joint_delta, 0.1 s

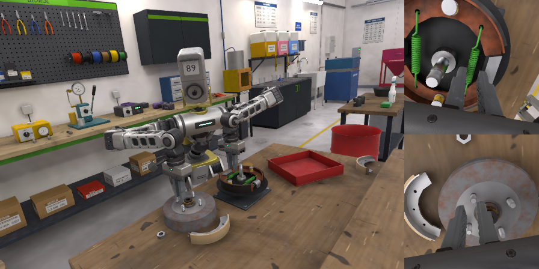R joints 106 55 -98 93 -81 94 -71, 472 -294 123, 1 0 -100, -94 -33 -1, 16. L joints 114 11 -104 97 113 -79 10, 385 -17 120, 0 0 -100, -95 -32 0, 16. Torso joints 305. Base. Camera 1226 -518 567, -88 39 -28, 43 90 -10

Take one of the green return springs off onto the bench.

L493499495503491507505500 B500500500
